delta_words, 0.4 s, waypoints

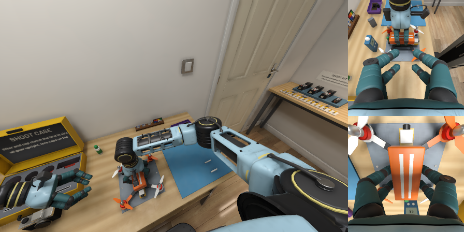R -173 586 228, -1 100 0, -91 0 -41, 50, tips 19 -32 130, 19 34 131, -19 33 131, -19 -33 131. L -318 467 143, 72 62 32, 41 0 -91, 26, tips 19 21 131, 19 -21 131, -19 -21 131, -19 21 131. Base. Camera 1456, 0 67 75, 100 0 0

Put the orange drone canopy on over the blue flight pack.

R down 1 tipaway 0 open 7t500495500i500505500m500505500r500496500 L right 0 tipaway 0 close 1t500500500i500500500m500499500r500501500 B500500500
